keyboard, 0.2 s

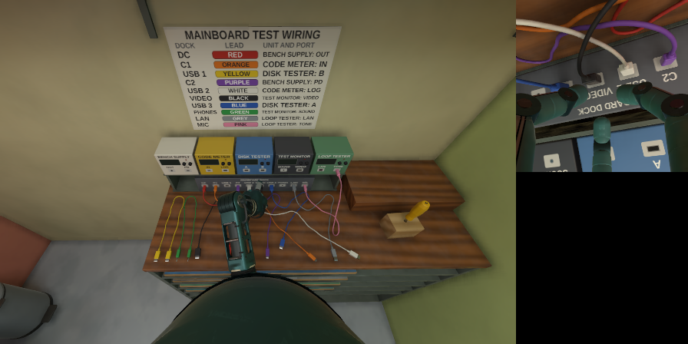R -7 676 465, 9 55 83, -67 -59 46, 33, tips 0 -25 153, 22 13 152, -21 12 152. Base. Head 0 50. Camera 763, 0 77 64, 100 0 0

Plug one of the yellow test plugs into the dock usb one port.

> a19 r1 s15 i4 e11 j8 x1
